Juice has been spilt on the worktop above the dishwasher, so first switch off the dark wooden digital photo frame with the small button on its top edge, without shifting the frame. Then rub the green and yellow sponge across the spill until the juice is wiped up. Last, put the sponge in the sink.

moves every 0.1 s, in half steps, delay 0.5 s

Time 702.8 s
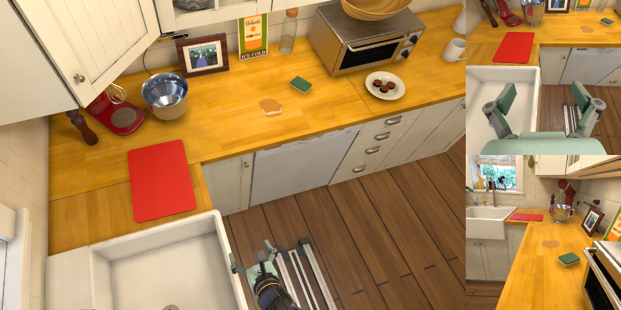C559 R510724308471551581594499534096e546704249

hold
B502500500
B507500500
B515500500
B523500499
B530500499
B537500499
B543500500
B549500499
B554501499
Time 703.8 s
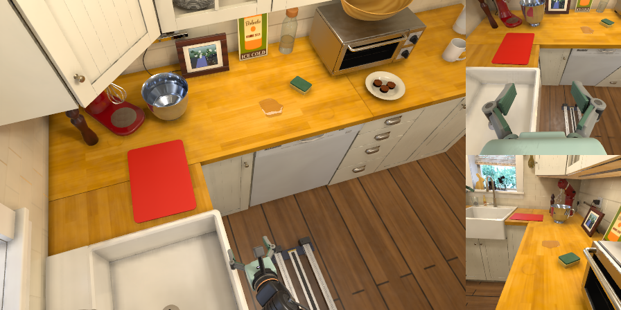C559 R509724314471550581594499534096e545704255

B559501499
B563500499
B567500499
B569501499
B570501499
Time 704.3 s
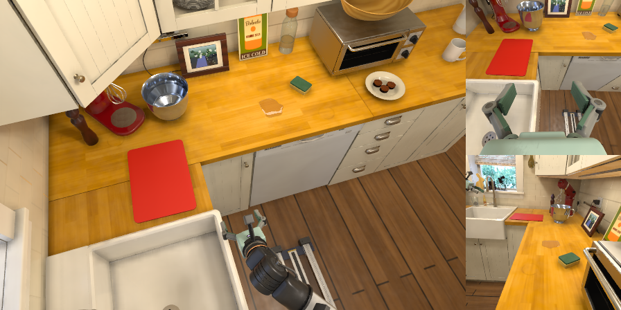C559 R503724335471551581594499534096e540704273

B571500498
B572500498
B572501499
B570502499
B567501499
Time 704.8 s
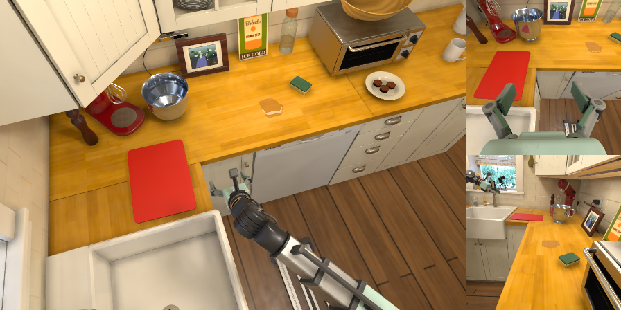C559 R492724373471551581594499534096e528704314

B564500499
B561501499
B557501499
B551501499
B545501499
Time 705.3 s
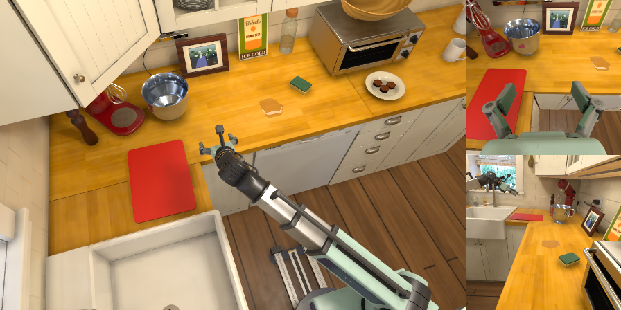C559 R483724407472551582594499533096e519704344

B539501499
B533501499
B526500499
B519500500
B512501500
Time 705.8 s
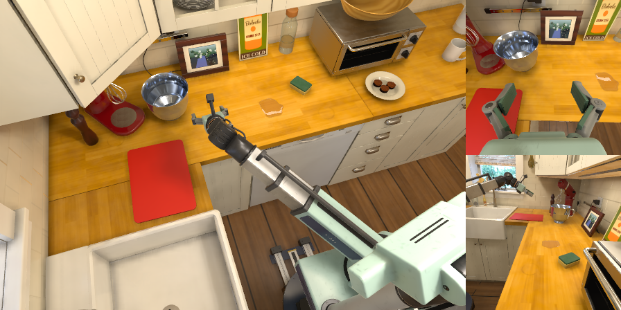C559 R474724438472551582594499533096e510704376

hold
hold
hold
hold
hold
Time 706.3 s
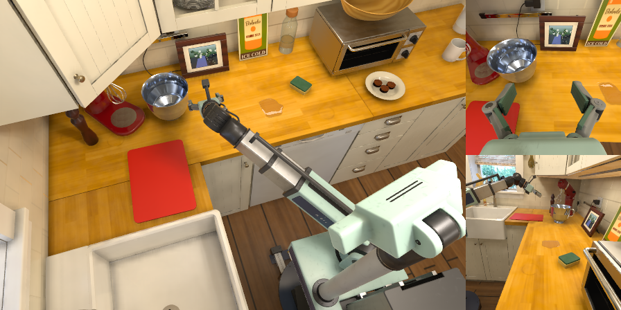C559 R471724452472551582595499533096e506704392

hold
hold
R502504528500502500488
R506506559499502498468
R508512598499504498500
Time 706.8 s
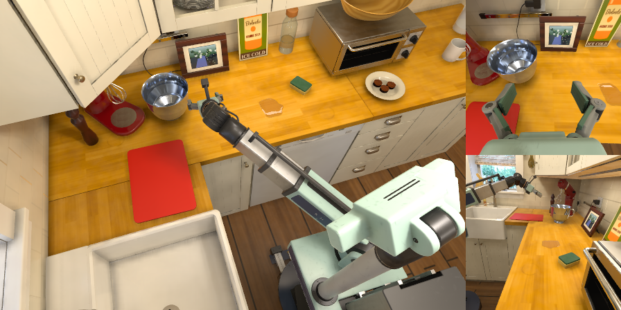C559 R470724453472551582595499532096e506704393

R509514624496504498460
R513516641496506498471
R513516648496506498474
R514516650
R513516648497504499467
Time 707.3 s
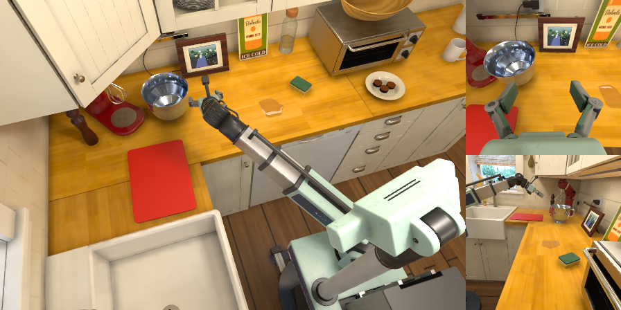C559 R471725460473551582595499532073e505704400

R513512648
R514512650
R512510651500502500500
R512508651
R512504651500502500500
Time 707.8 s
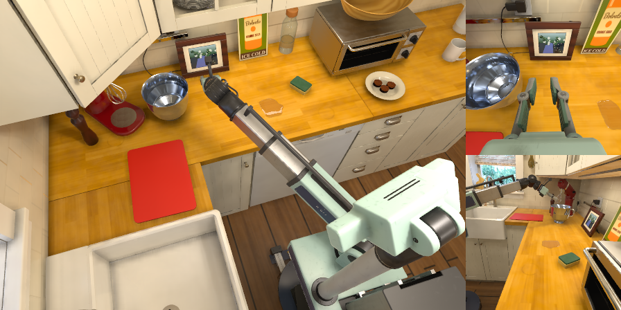C559 R473728489477553581596498528015e504705426

R514502650501502502500
R512500651
R512498646501502502500
R511496628
R510496601501500502500
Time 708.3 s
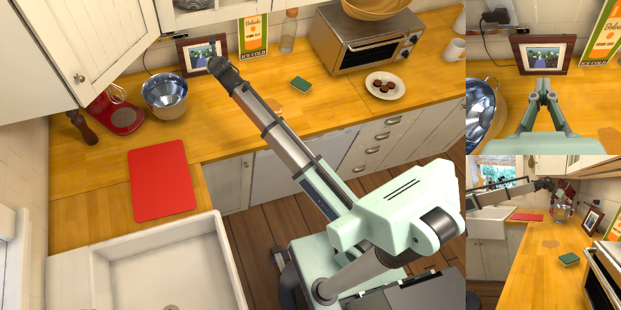C559 R476730519478554581596499527000e504705454

R506496566501500502500
R503498537
hold
hold
hold
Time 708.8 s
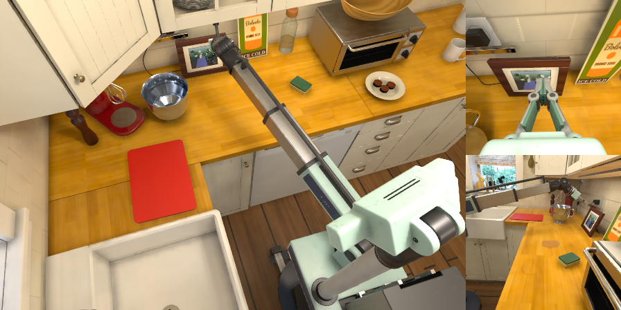C559 R478730544478554582597499526000e504705476

hold
R501502516497500499500
R502506535494500499500
R503510558492502498500
R502514575489502498500
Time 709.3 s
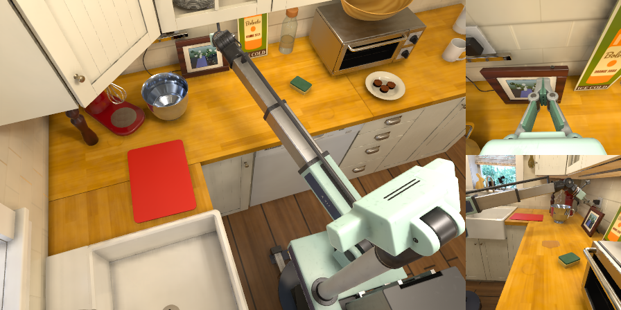C559 R479729551478553582597500526000e505705484

R504514584489502498500
R505516586488502496500
R504524567
R502530547493500497500
R502536525
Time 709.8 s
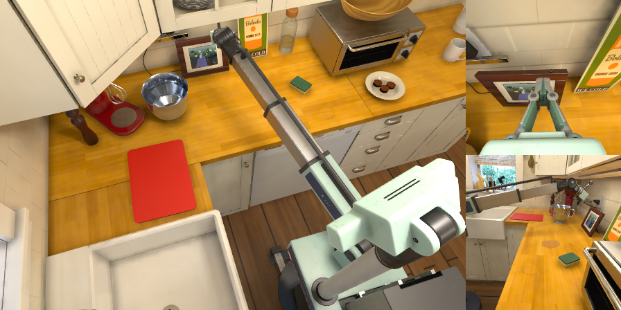C559 R479730557479555580597500526000e504704489

R501532512
R501524504
R500510500
R500494500
R500480500
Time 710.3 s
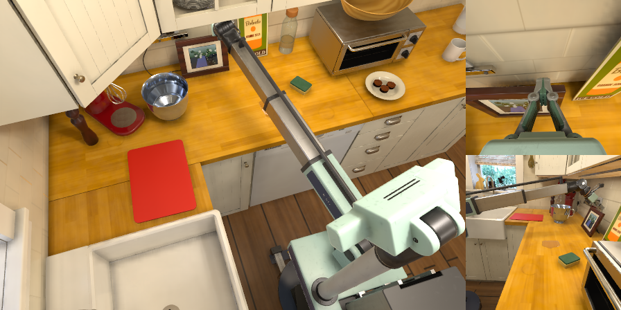C559 R480735570480561577597500525000e503705505

R500478500
hold
hold
hold
hold
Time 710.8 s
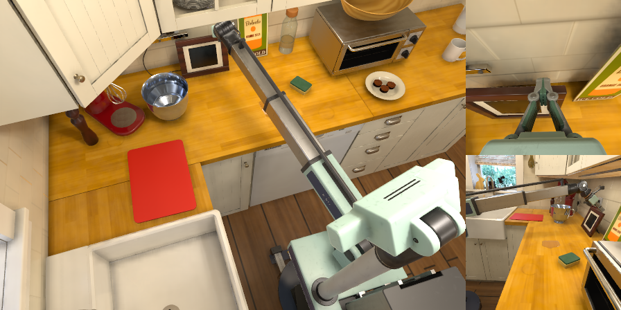C559 R480737571480561577597500525000e503708507

R514492488506504501500
R528486477512506504500
R550486467522510504500
R566488465533512507516
R580496468541512507500
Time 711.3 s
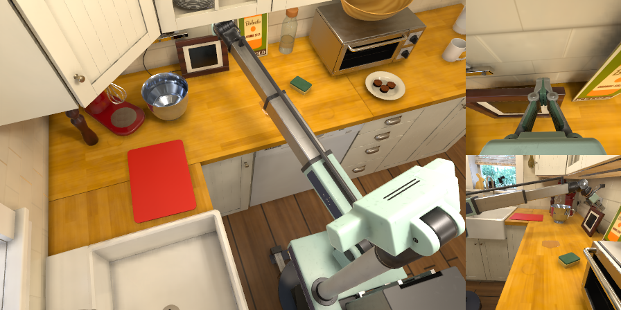C559 R480735571480561576597500525000e503705507

R586498471545510506523
R591500470546506508500
R593504466548502507508
R598510463548496507500
R602518458547492505508
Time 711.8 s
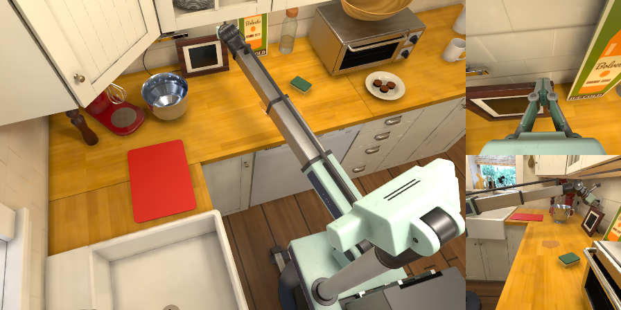C559 R489733566484548586598499519011e511710496

R601526456541486504500
R600528455537482502500
R600532452531476499509
R607540448526470495500
R605538449518468495509
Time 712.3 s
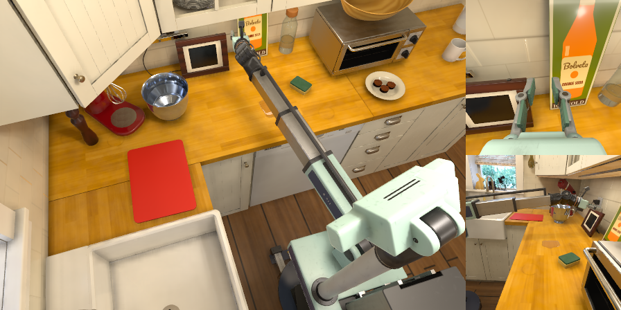C559 R506733560484521597599498517034e525723484

R593534455510472493500
R576528463504474492500
R564530467499478491508
R573532465495476489500
R591536456491470487508
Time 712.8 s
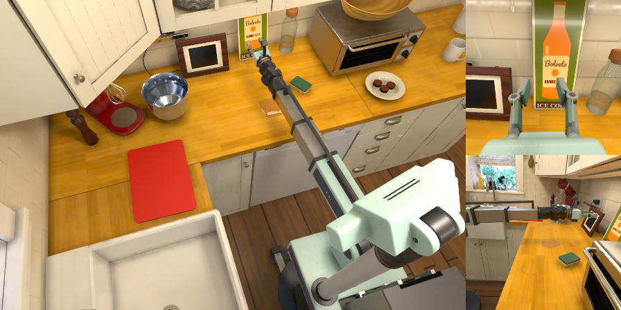C559 R527740551470498595595493530051e550740474

R605540451483468482500
R610544448475468481506
R606544450469472480500
R600542452466478477506
R595540455463482477500
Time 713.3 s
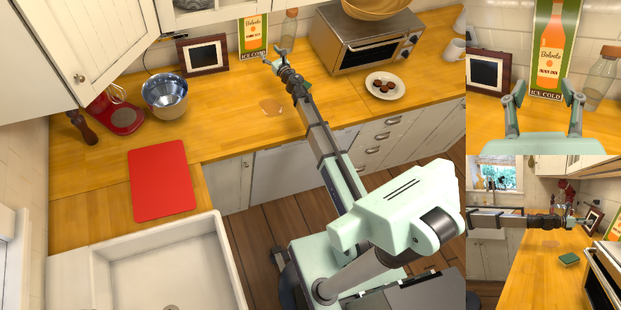C559 R545746542451499587587486548073e578747468

R592538458460486476505
R587536461458490477500
R583534461457494476504
R576534466457498476500
R573536468457502476500
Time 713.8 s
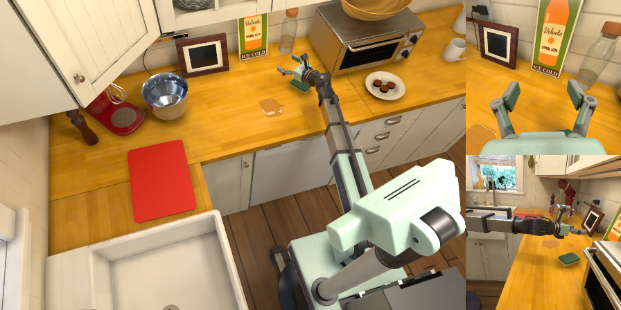C559 R563754533438519576575486565085e599744465

R558540475462504480500
R542540484470504484500
R524536493481502489500
R508530502
R499520503
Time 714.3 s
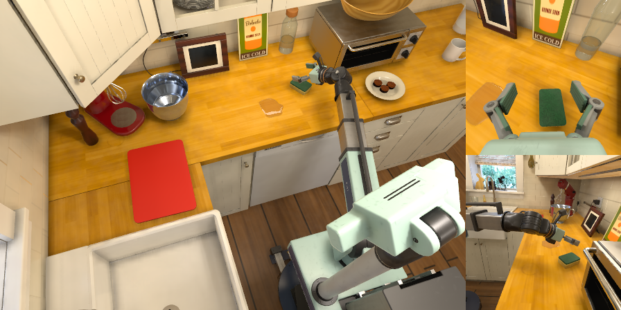C559 R580761525439549562569495572094e613736464

hold
R498504501
hold
hold
hold
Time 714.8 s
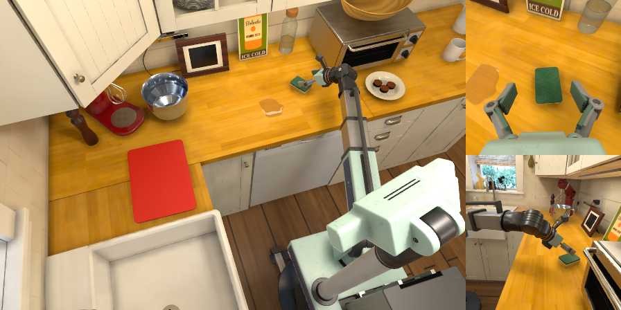C559 R587768522445564554570500571094e617734467

R497516514500498500500
R496536527500496500494
R491562533
R488578529500496500492
R489572519
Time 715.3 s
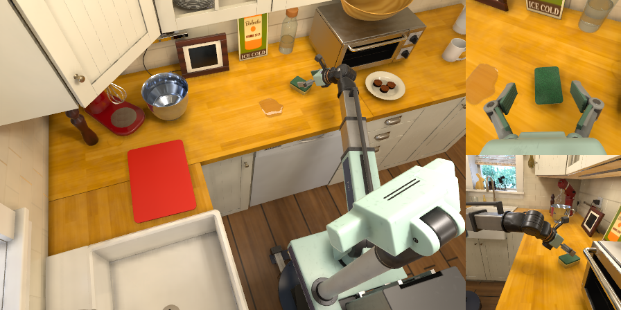C559 R586769523445564554570500571094e617735467

R492556513
R494532506
hold
hold
R500500500500500500462
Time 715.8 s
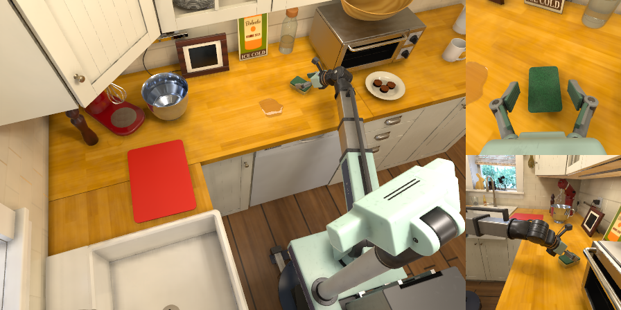C559 R585778527444564553569500573086e616741472

hold
R500500500
hold
hold
hold
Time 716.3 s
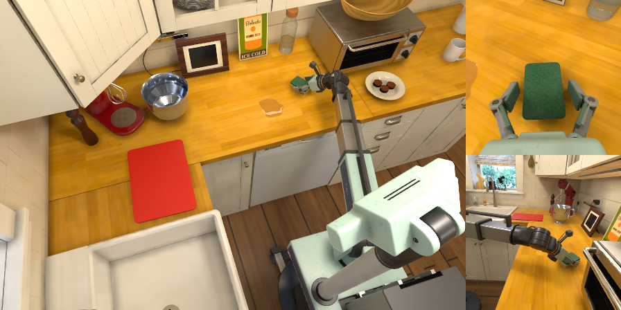C559 R584784529444564552568500573086e615748474

hold
hold
R492488498
R481472493
R458452485500502500500
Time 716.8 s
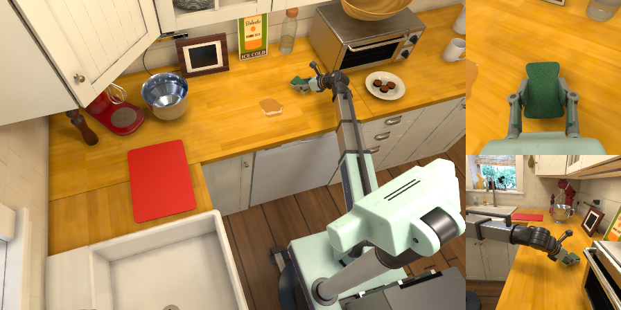C559 R584783528444564552568500573050e616747474

R439438478500504500500
R433446475500506500500
R438458479500506500500
R453476483
R469486490
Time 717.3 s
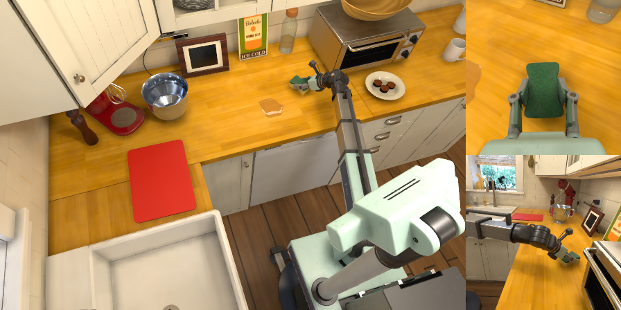C559 R583781528444564552569500573049e615746473

R483494492500502500500
hold
hold
hold
hold
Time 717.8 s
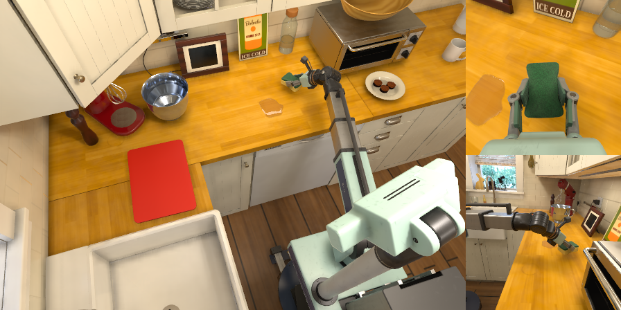C559 R571772524446564554571500571049e604738469

R487510494
R473522489
R454536482
R443546476
R434552470
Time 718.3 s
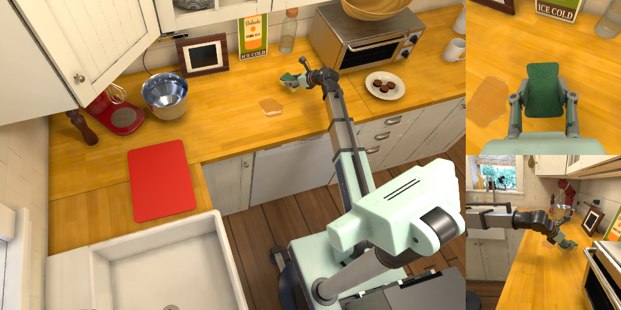C559 R570772523446564555571500570049e602737467

R432552466
R431540457502498499500
R431528447
R431514440
R432508435
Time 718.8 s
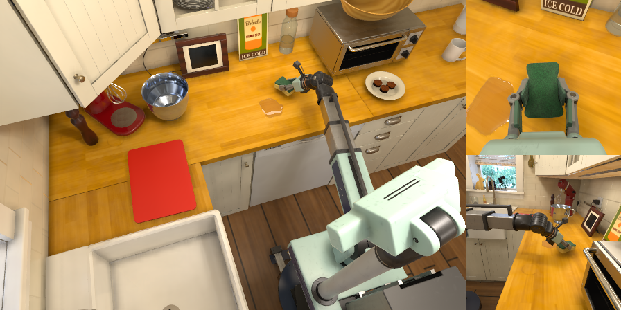C559 R563777521446564555571500570049e597741465

R431506433
R432504430
R432504430
R432502430
R432504430
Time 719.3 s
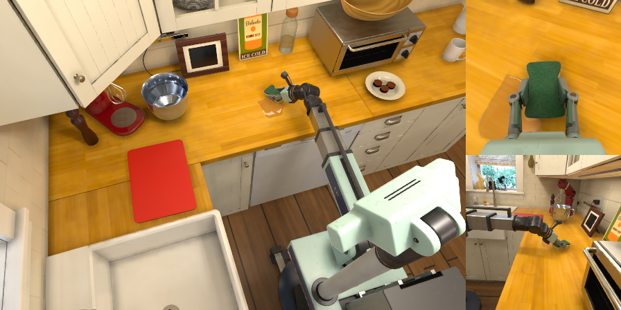C559 R549784511446564555571499570050e586748457

R438502429498500501500
R467504426
R499502423
R534504424
R553502431
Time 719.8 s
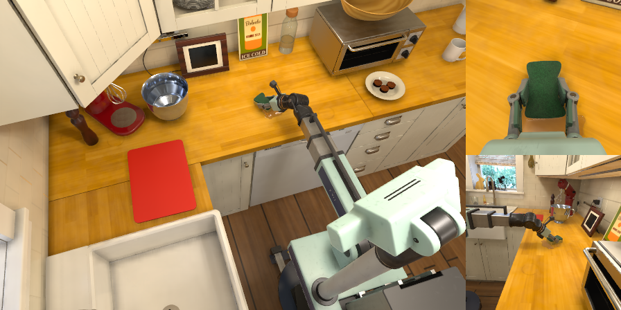C559 R534784497446564555571499570050e573748442

R568504457
R577502489
R579502524
R576502548
R573502562
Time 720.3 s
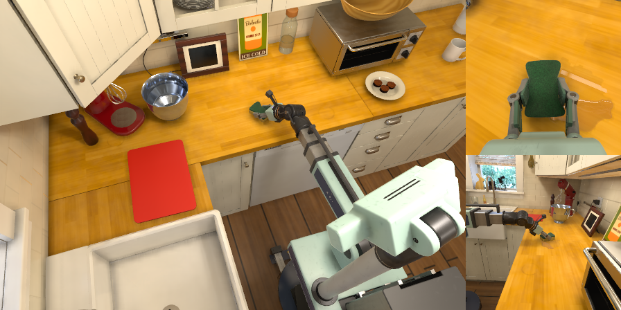C559 R534784483446564555571499570050e573748428

R570502569
R572502572
R571502573
R571500573
R570496571
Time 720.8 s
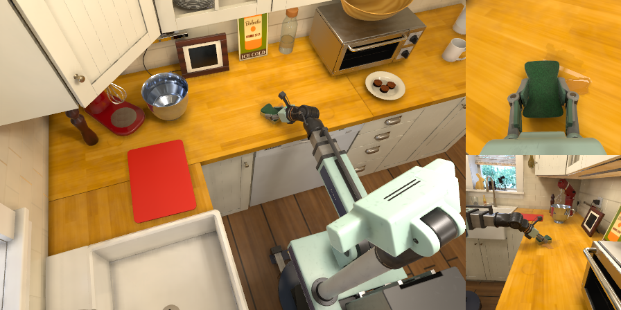C559 R547784484446564555571500570050e583748428

R568484570
R563472566
R548454564
R532440558
R515438550
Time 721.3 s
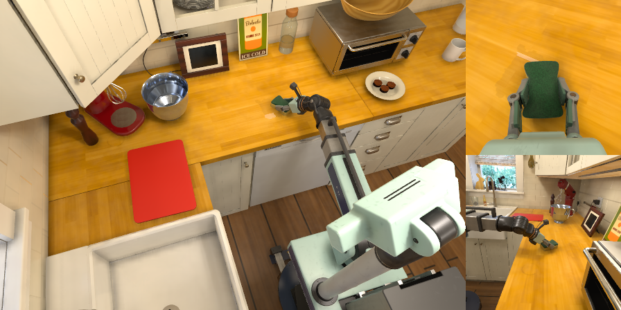C559 R560784497446564554571500570050e593748440

R505444540
R500458529
R498470518
hold
hold
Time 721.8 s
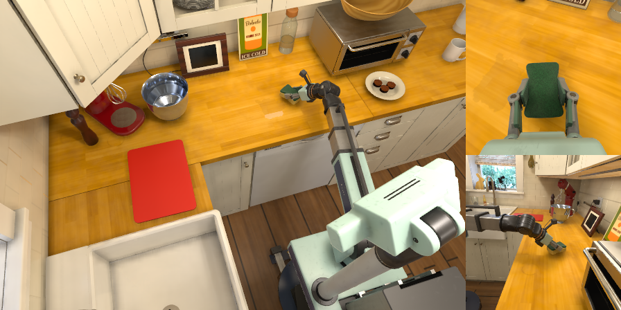C559 R570776510446564555571500570049e602743453

hold
hold
R484498477500496500500
R468496449502492499500
R448494415502486499500
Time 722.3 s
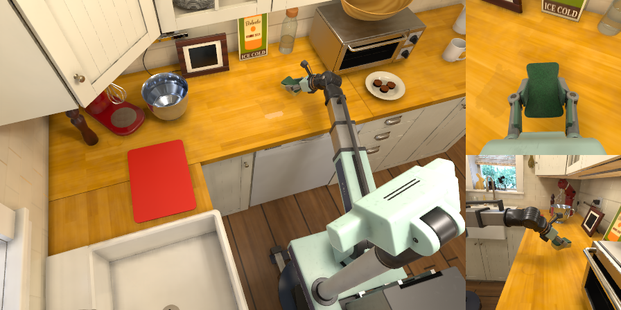C559 R570769515446564555571500570049e602735459

R432494391502482499500
R423494378501478497500
R421494372501478497500
R419494369501476497500
R419494369502474499500
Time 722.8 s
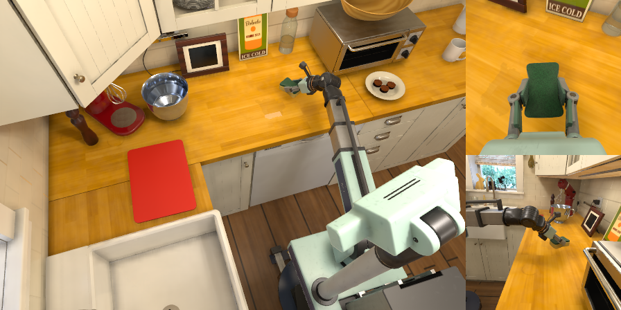C559 R566769508445564553569499573049e600735453

R419492369502474499500
R419492369502472499500
R418492370502472499500
R414494372502470499500
R411494374502470499500
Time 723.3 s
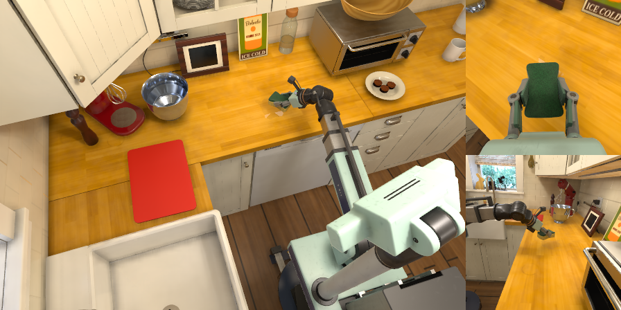C559 R552768486439565546558497581049e592734438

R409494375502468499500
R406492378502466499500
R404494379502464499500
R401494381502464499500
R401496381502464499500
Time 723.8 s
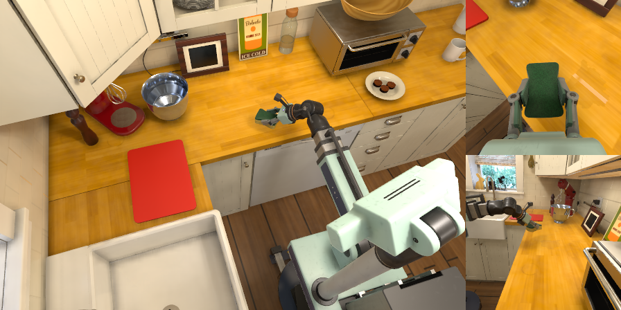C559 R535766460432565534542496591049e582733419

R401498381499464498500
R401500381499462498500
R404502379499462498500
R408504377499462498500
R414504372499462498500
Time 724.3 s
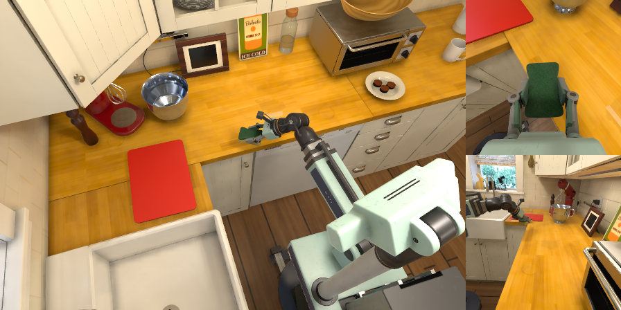C559 R514765434427566517517493598049e567732402

R421506368499462498500
R428506363498462497500
R434508362498462497500
R437508359498460497500
R441508359498460497500
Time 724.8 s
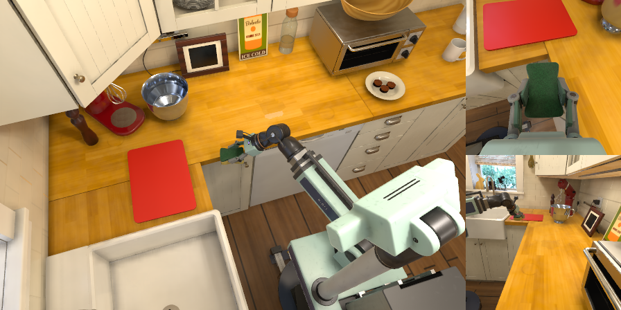C559 R494765409426567498492494599049e553732392

R443508358498460497500
R443510358498460497500
R440510357499460496500
R439510358499460496500
R435508360499460496500
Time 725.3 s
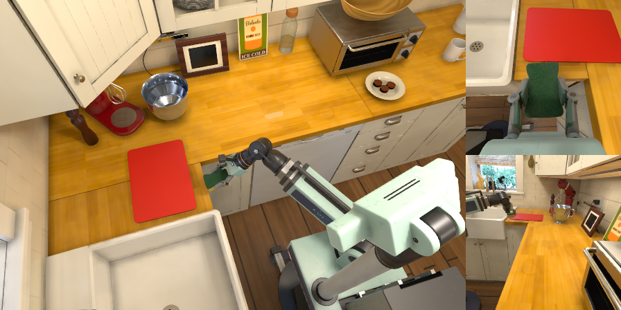C559 R482766385430568481469495595049e542732381

R434508362498462497500
R429508365497462495500
R428508370498462494500
R434508388499468496500
R447506410498474497500
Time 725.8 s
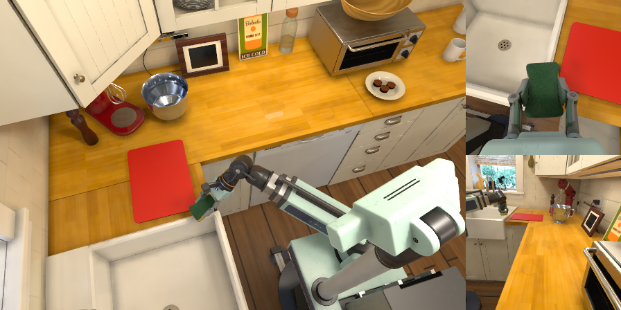C559 R469769354441571461442496581049e524733365

R464504440499482498500
R477502465
R488500482
hold
hold
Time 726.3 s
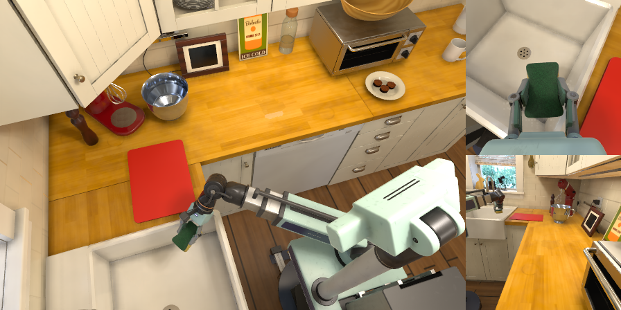C559 R456770331453572449425499567049e508733354

hold
R496520483504500495500
R493544464509500492500
R488574438515500487500
R485594421520500484500
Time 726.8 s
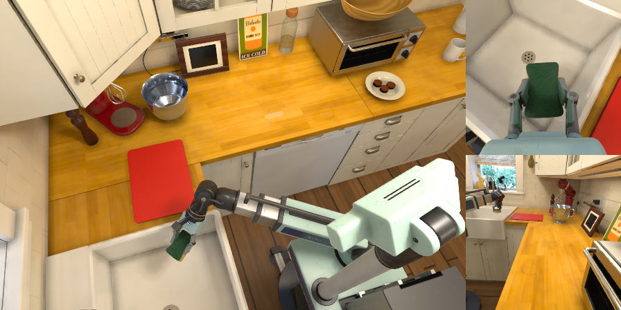C559 R452770325457572446421499562049e501733349

R484608415524502482500
R483616417524502482500
R485626431522502483500
R487634448519500485500
R488638467514500488500
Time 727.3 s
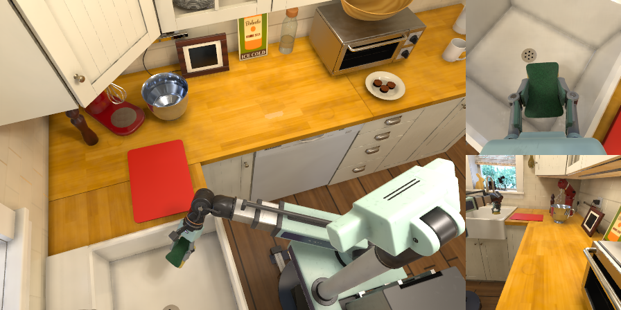C559 R451778318460577450421500562049e499736344

R488638482509500492500
R490626492507500493500
R492606496
R493578497505500497500
R496552498503500498539
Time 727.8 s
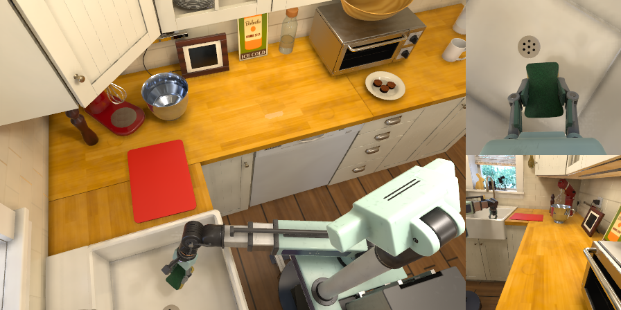C559 R448802304470587462422500563049e490750326

R497530499
hold
hold
hold
hold
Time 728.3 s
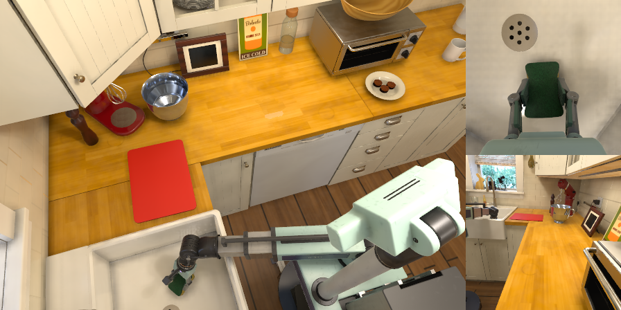C559 R446824302473590466422501563049e486768322

hold
hold
R503478501498500501500
R504454502498500501504
R507418503496500505500
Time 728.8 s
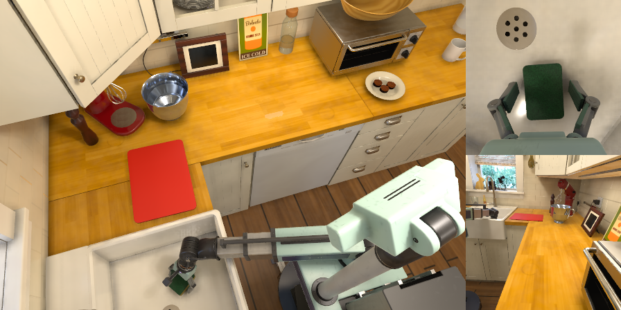C559 R445827302474591466422501563088e485772322

R509390503496500505507
R515372504493500507500
R521366505490500507500
R532366508487500509500
R542368513483500511500
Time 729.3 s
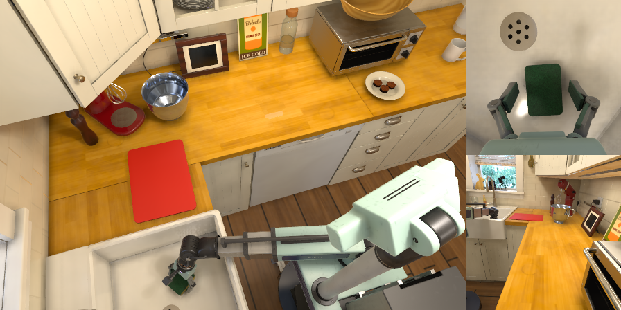C559 R446823303473590466422501563088e485769322

R557374517480500516500
R568380519475500519500
R575384519473500521500
R577390521473500521500
R568406519476500518500
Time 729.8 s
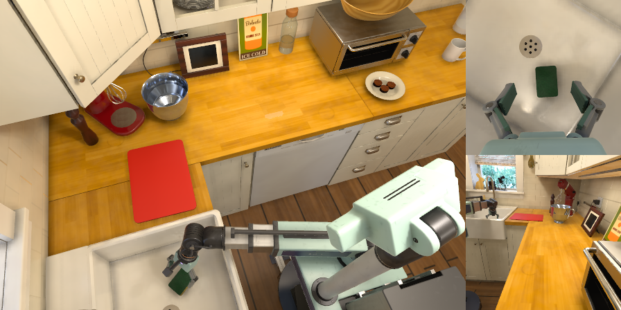C559 R450798304469587461422500563095e491751325

R554426516481500515500
R536452510488500511500
hold
hold
hold
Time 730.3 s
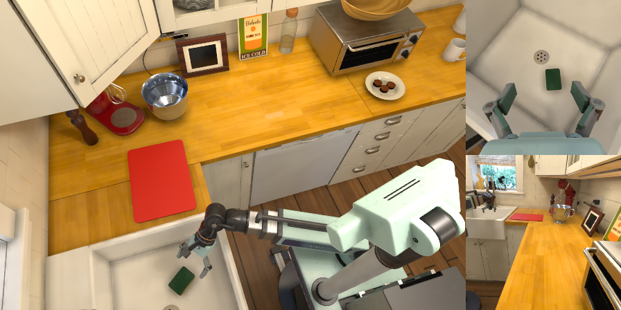C559 R464772308458573447422501563095e513735335

hold
hold
hold
hold
hold
